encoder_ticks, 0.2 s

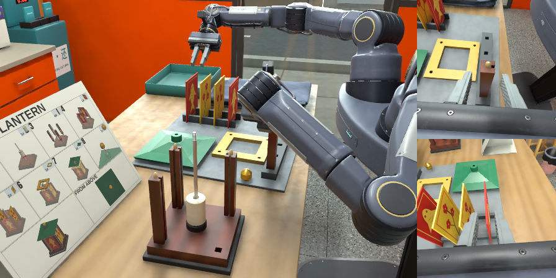R joints 56 75 79 45 144 -86 -89, 600 -376 193, 22 79 -57, 96 -27 0, 24. L joints 61 99 95 112 112 -82 -53, 376 77 171, -22 -76 -62, -96 27 0, 44. Torso joints 589. Base. Camera 480 995 582, 5 -89 -45, -100 -6 -1
2684,2901,2944,2560,3687,1066,1033,24,2737,3180,3126,3318,3324,1110,1443,44,589,0,0,2048

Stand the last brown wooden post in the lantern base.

2684,2900,2944,2560,3687,1066,1033,24,2729,3206,3099,3331,3286,1132,1455,44,589,0,0,2048
